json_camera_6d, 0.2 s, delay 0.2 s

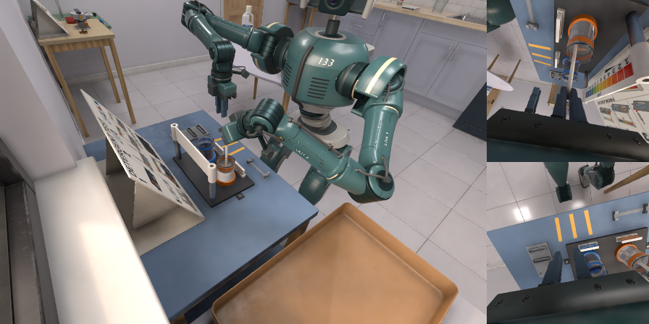R -79 -183 872, -7 74 67, 60 57 -56, 22. L -48 -75 708, -48 12 87, -79 37 -49, 7. Base. Camera 599, 7 -74 -67
{"right": {"position": [-0.079, -0.183, 0.872], "rotation": [0.796, -0.367, 0.482, 0.602, 0.567, -0.563], "gripper": 0.022}, "left": {"position": [-0.048, -0.075, 0.708], "rotation": [0.381, 0.921, 0.081, -0.791, 0.370, -0.488], "gripper": 0.007}, "base": [0.000, 0.000, 0.000]}

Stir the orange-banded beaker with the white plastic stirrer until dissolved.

{"right": {"position": [-0.080, -0.182, 0.873], "rotation": [0.796, -0.367, 0.482, 0.602, 0.567, -0.563], "gripper": 0.022}, "left": {"position": [-0.048, -0.075, 0.708], "rotation": [0.381, 0.921, 0.081, -0.791, 0.370, -0.486], "gripper": 0.000}, "base": [0.000, 0.000, 0.000]}
